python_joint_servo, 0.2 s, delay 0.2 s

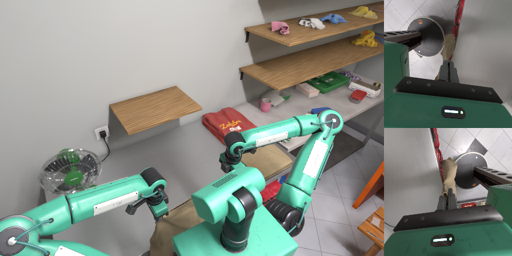R joints 150 50 -117 137 -49 81 -19, 328 -195 1153, -1 0 -100, -100 -6 1, 3. L joints 152 43 -114 139 -45 75 -6, 301 153 1154, 0 0 -100, 100 7 0, 3. Torso joints 619. Base. Camera -207 284 1974, 70 -38 -61, -47 -88 1
right.servo_j([2.613, 0.872, -2.038, 2.391, -0.852, 1.415, -0.333])
right.gripper.move(0.003)
left.servo_j([2.646, 0.742, -1.987, 2.426, -0.780, 1.309, -0.096])
left.gripper.move(0.003)
torso.move(0.619)
base.move(0.000, 0.000, 0.000)

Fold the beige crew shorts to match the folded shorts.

right.servo_j([2.623, 0.872, -2.034, 2.380, -0.838, 1.426, -0.342])
right.gripper.move(0.000)
left.servo_j([2.653, 0.744, -1.981, 2.416, -0.768, 1.325, -0.102])
left.gripper.move(0.001)
torso.move(0.575)
